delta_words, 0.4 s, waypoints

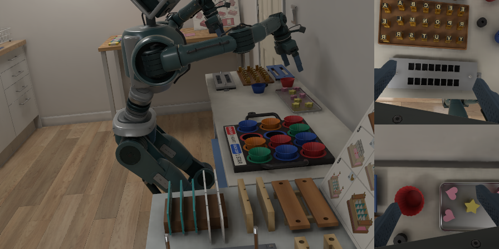R 410 436 1744, 32 94 9, 25 0 -97, 108. L 141 335 1986, 37 93 -6, -15 0 -99, 110. Base. Camera 1403, -4 35 94, 100 10 0

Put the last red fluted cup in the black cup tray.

R right 0 cw 1 L left 1 down 1 ccw 1 tipleft 1 B500552500
